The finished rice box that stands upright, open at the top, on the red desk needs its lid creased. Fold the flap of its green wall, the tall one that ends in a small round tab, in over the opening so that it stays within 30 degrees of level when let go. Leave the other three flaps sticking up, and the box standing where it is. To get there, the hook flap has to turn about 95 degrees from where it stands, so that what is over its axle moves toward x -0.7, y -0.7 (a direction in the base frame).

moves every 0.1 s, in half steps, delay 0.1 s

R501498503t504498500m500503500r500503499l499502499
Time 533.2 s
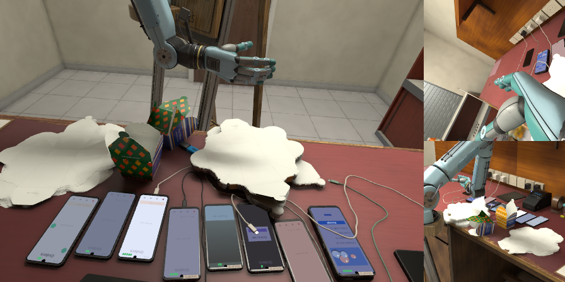C537 R534549409594492534535512407096t515488623i521606624m504606625r487607622l472604602e442468440

Rt515487495m500515496r498514494l497505497
Rt515483492m500515496r498514494l496504498
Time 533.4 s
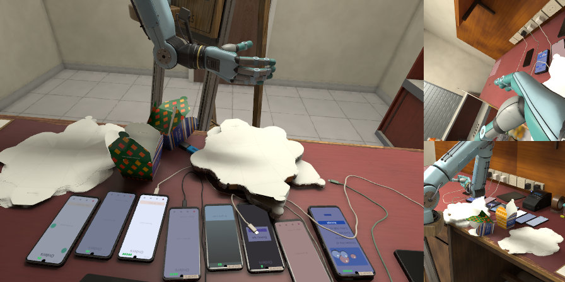C537 R534549409594492534535512407096t518486623i521606624m504609625r487609621l471606602e442468440

Rt515487493m500512496r499512495l496504497
R499498502t515494494m500507498r500506497l497504497
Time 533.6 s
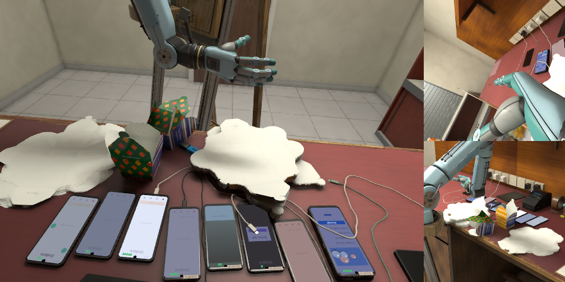C537 R534549409594492534535512407096t530475618i521606624m504621622r486620616l468608600e442468440

Rt516496495m500506499l498504497
Rt514497495m500504499l498504496
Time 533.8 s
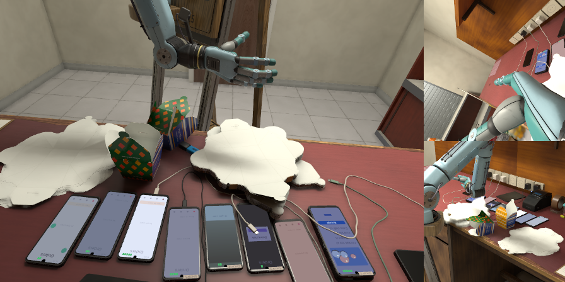C537 R534549409594492534535512407096t540473615i521606624m504625621r486624614l466611598e442468440

Rt512498495l498504496
Rt513497493l498504496
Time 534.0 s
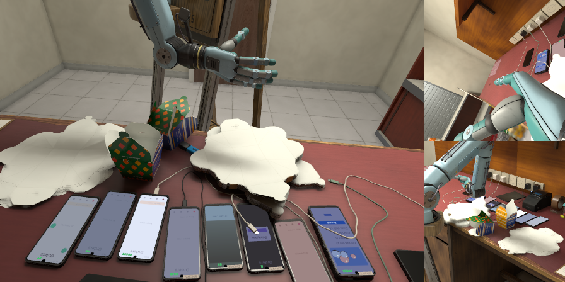C537 R534549409594492534535512407096t549475614i521606624m504628620r486624614l465613596e442468440

Rt513498493l498507493
Rt512500494l498506493
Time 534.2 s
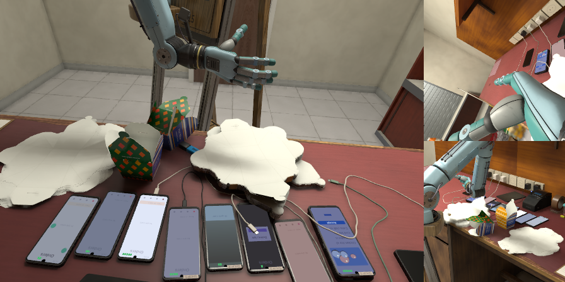C537 R534549409594492534535512407096t558472609i521606624m504628620r486624614l464616593e442468440

Rt511501495l498506493
Rt511502494
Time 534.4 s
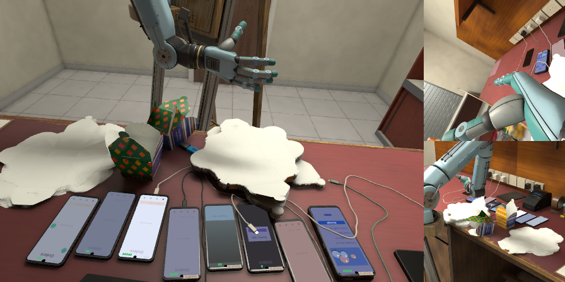C537 R534549409594492534535512407096t566472605i521606624m504628620r486624614l463621588e442468440

Rt511501493
Rt511500492
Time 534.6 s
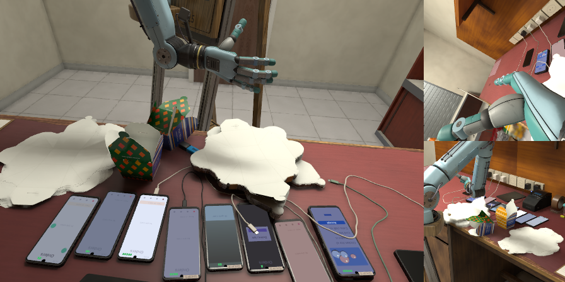C537 R534549409594492534535512407096t573475602i521606624m504628620r486624614l462623585e442468440

Rt509501494
Rt510502492
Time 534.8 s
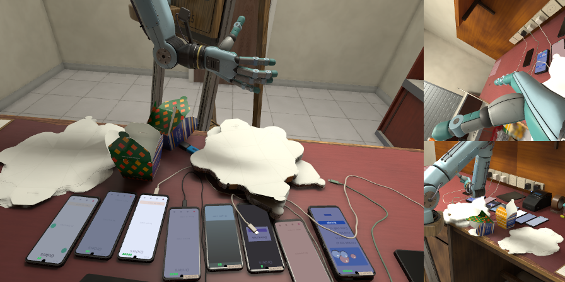C537 R534549409594492534535512407096t581477598i521606624m504628620r486624614l462623585e442468440

R501498503t511501489
R500496504t510500489
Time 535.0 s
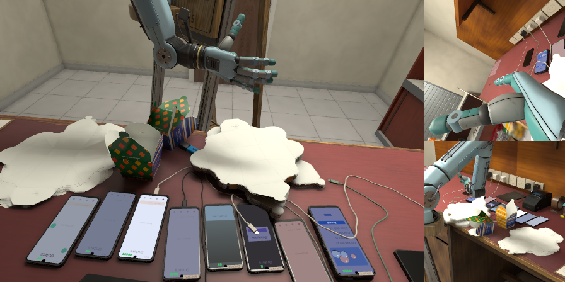C537 R534549409594492534535512407096t587479593i521606624m504628620r486624614l462623585e442468440

Rt508502492
Rt507502493
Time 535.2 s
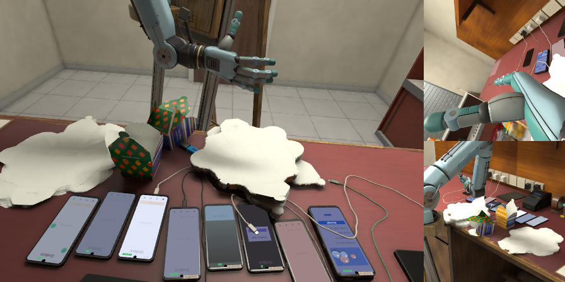C537 R534549409593492534535512407096t594479586i521606624m504628620r486624614l462623585e442468440

R501498503t508503492
Rt508503490
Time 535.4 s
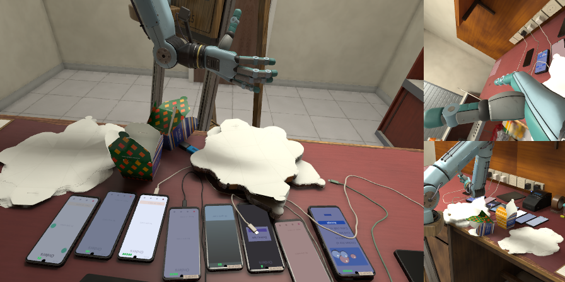C537 R534548409594492534535512407096t599482582i521606624m504628620r486624614l462623585e442467441

Rt509503487
Rt508502486
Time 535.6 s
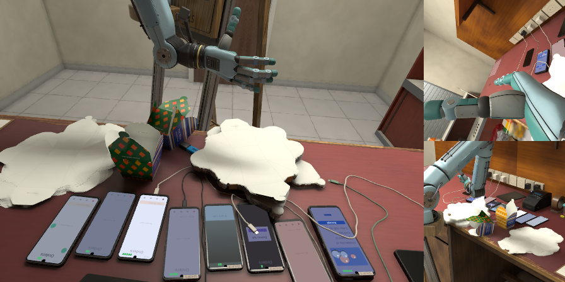C537 R534548409594492534535512407096t604486576i521606624m504628620r486624614l462623585e442467441

Rt508504487e475510495
Rt507504487e450520491
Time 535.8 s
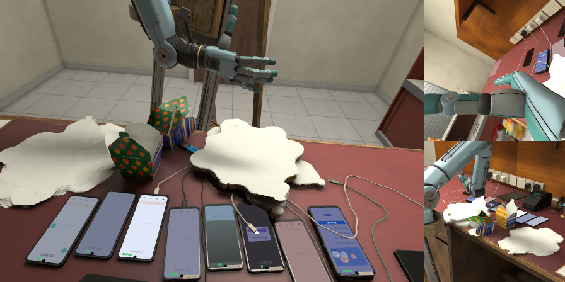C537 R534548409593492534535512407096t610488567i521606624m504628620r486624614l462623585e442467441

Rt506504487e433530488
Rt505502484e428534490
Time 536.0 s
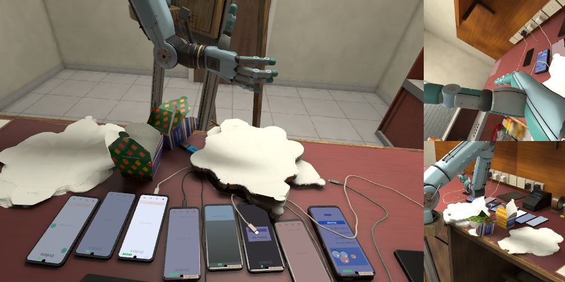C537 R534549409593492534535512407096t615496561i521606624m504628620r486624614l462623585e438469440

R498498499499500502500t505502483e432526494
R486500492499498513500t504503486e453500506
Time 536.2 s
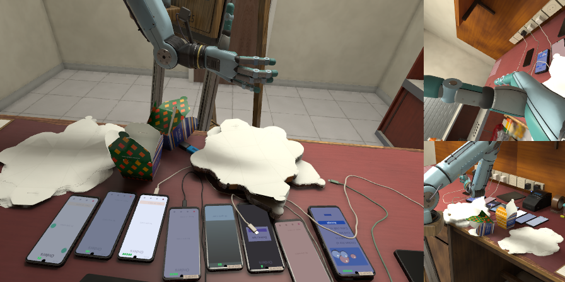C537 R534549409594492534535512407096t619497551i521606624m504628620r486624614l462624584e433471439

R475502484499494527500t503503487
R458502472496492544500t502500488
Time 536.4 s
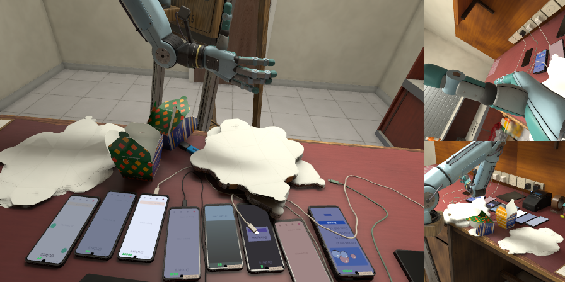C537 R533549408594495535535513407096t622505544i521606624m504628620r486624614l462624584e428473439

R444504465495492559500
R434504459493496571500
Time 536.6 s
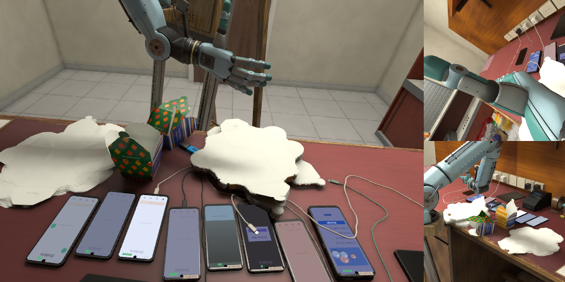C537 R529550406592507538536517408094t623508538i521606624m504628620r486624614l462624584e427468441

R430504457490500579500
R428506456487506582500
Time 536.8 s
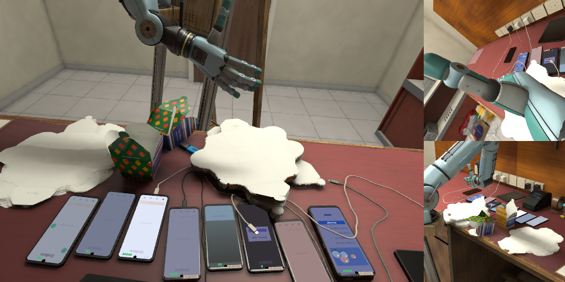C537 R524551402588527539533523408095t623507536i521606624m504628620r486624614l462624584e429459447

R428506456484510583500
R428508456480514581500
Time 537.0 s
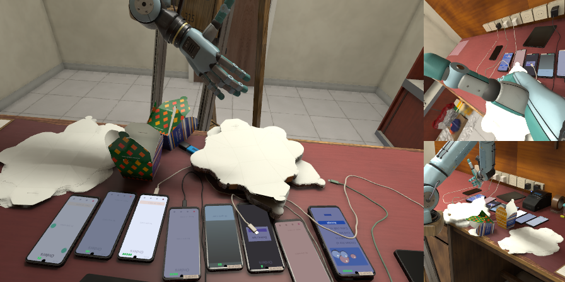C537 R517553399580548536526527407096t623506535i521606624m504628620r486624614l462624584e433450453

R428510456477518579500
R427512455473520577500
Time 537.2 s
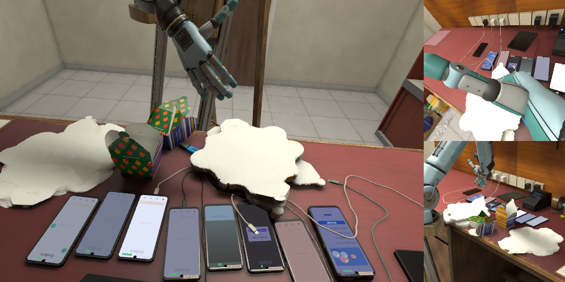C537 R511555394567567530515527405096t623506535i521606624m504628620r486624614l462624584e438444458

R426516457470522575500
R424520456466522570500e528488516
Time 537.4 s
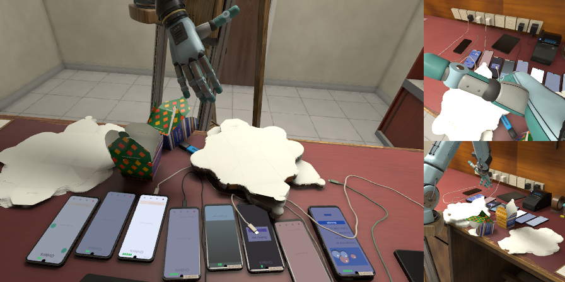C537 R504557390552583521504522402096t623506535i521606624m504628620r486624614l462624584e444439463

R421524456460524567500e501506494
R418528454455522564500e489522475
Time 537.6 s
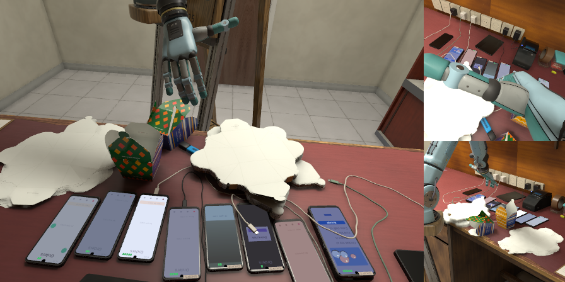C537 R496559386535593509494512401096t623506535i521606624m504628620r486624614l462624584e448437465

R416532453449520559500e495536460
R413536452444516551500
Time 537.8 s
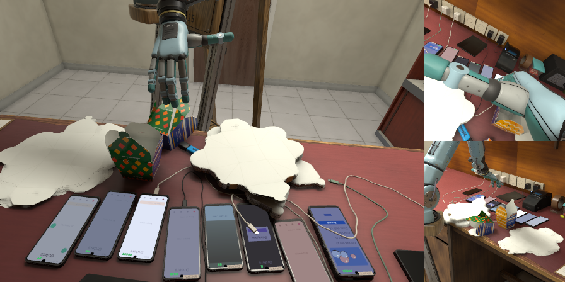C537 R488562381518598495487497401096t623506535i521606624m504628620r486624614l462624584e447439464

R411542451439512544500
R407546449435508535500
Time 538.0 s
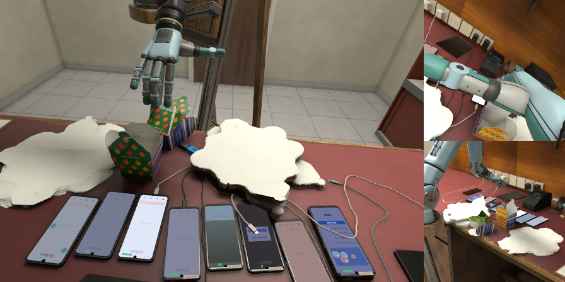C537 R480564376502598478484479404096t623506535i521606624m504628620r486624614l462624584e447442460

R405550449433504527500
R409550454436498517500
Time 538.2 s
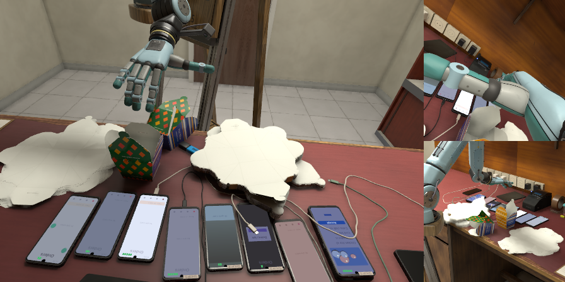C537 R471568370491591460485460410096t623505535i521606624m504628620r486624614l462624584e446448455

R418548462441494508500
R435540473453492502500
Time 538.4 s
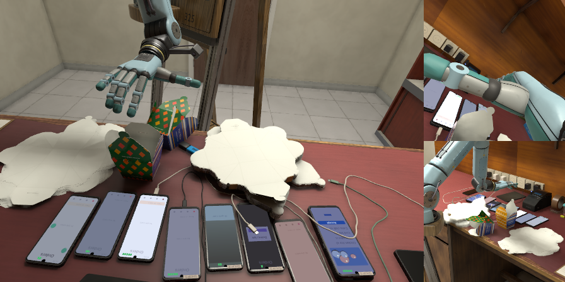C537 R463571365487582444488443419096t623505535i521606624m504628620r486624614l462624584e444456448

R451532482466492499500
R473520492480494498500
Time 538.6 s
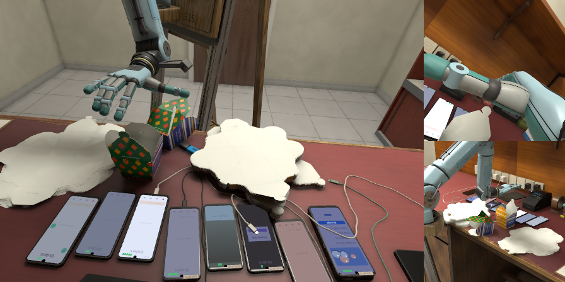C537 R458574362489573433490432427096t623505535i521606624m504628620r486624614l462624584e441464442

hold
hold
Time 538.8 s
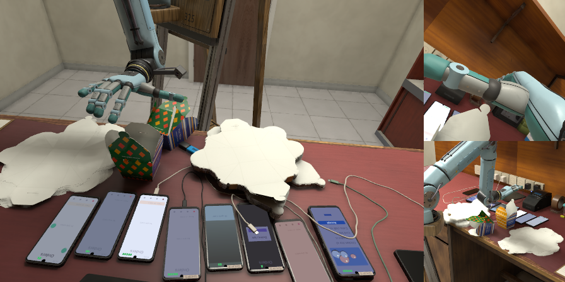C537 R456575361490570429491428431096t623505535i521606624m504628620r486624614l462624584e439469440

hold
hold
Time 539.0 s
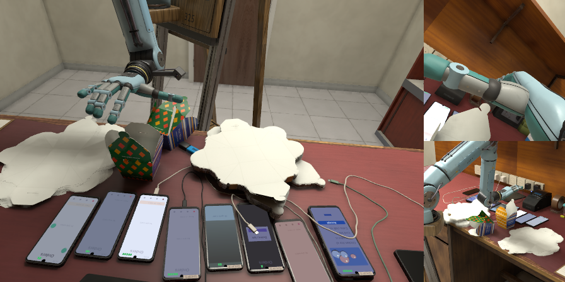C537 R456576361490569429491428431096t623505535i521606624m504628620r486624614l462624584e438470439

hold
R503532495507500499500
